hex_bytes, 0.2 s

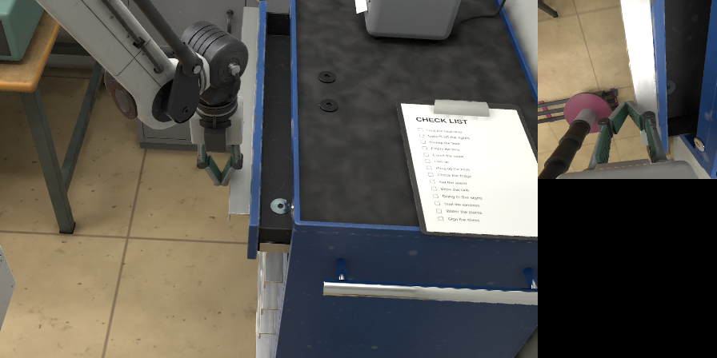R -32 788 718, 5 100 -1, 100 -5 -2, 0. Camera 1708, 4 74 67, 100 -6 0

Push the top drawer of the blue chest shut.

7FA9488128008007FFFFF
